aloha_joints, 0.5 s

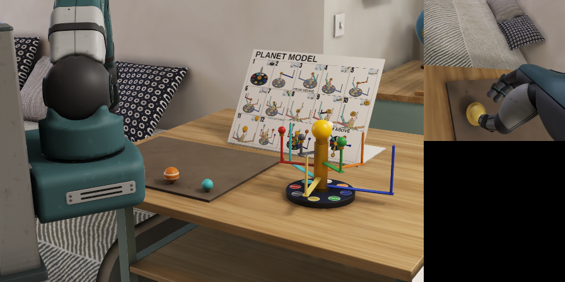R joints -70 39 112 -7 0, 237 533 898, 0 -1 -100, 34 94 -1, 33, tips 15 23 124, 24 71 125, 7 72 125. Torso joints 677. Base. Camera -169 -1032 1372, 40 87 -29, 91 -42 -3
[-1.222, 0.689, 1.946, -0.130, 0.000, 0.35, 0.015, 0.023, 0.124, 0.024, 0.071, 0.125, 0.007, 0.072, 0.125, 0.677, 0.000, 0.000, 0.000]

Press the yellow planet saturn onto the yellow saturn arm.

[-1.224, 0.719, 1.941, -0.158, 0.002, 0.28, 0.015, 0.026, 0.124, 0.024, 0.070, 0.125, 0.007, 0.069, 0.125, 0.677, 0.000, 0.000, 0.000]
